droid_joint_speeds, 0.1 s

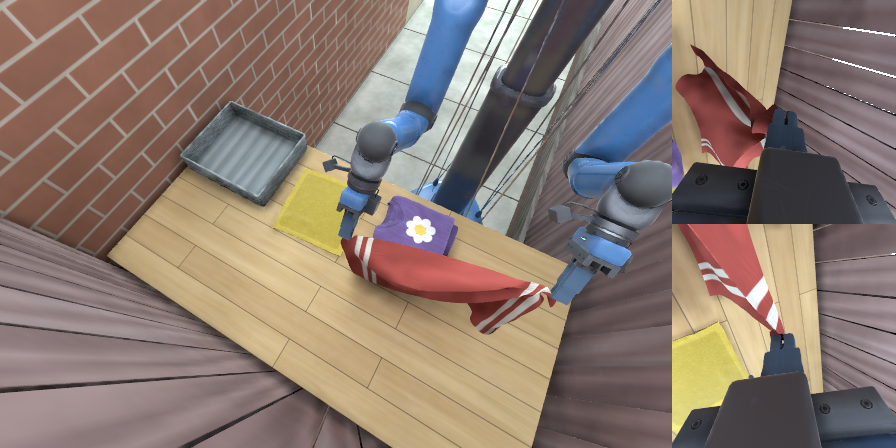R joints 1 13 118 1 -97 -91, 583 -220 314, 54 1 -84, 84 1 54, 2. L joints -3 2 139 -2 -94 92, 523 202 385, 74 0 -67, 67 1 74, 2. Torso joints 807. Base. Camera 828 -82 977, -34 -23 -91, -50 86 -3

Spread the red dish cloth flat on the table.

[0.00, 0.00, 0.00, 0.00, 0.00, 0.00, 0.94, 0.00, 0.00, 0.00, 0.00, 0.00, 0.00, 0.96, 0.000, 0.000, 0.000, 0.00]
